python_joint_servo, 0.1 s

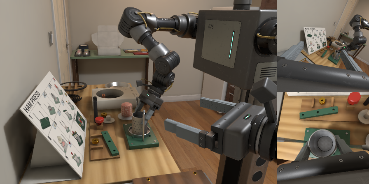R joints 97 -7 -129 125 -71 -46 34, 443 -54 931, 55 10 -83, 18 -98 0, 69. L joints 10 64 15 97 -59 44 -122, 497 419 1179, 45 -89 -7, -89 -45 9, 110. Torso joints 807. Camera 716 763 1364, -29 -89 -34, -95 30 2
right.servo_j([1.698, -0.120, -2.254, 2.190, -1.232, -0.795, 0.588])
right.gripper.move(0.069)
left.servo_j([0.171, 1.113, 0.259, 1.692, -1.033, 0.770, -2.134])
left.gripper.move(0.110)
torso.move(0.807)

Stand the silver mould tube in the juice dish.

right.servo_j([1.698, -0.121, -2.253, 2.189, -1.232, -0.794, 0.588])
right.gripper.move(0.083)
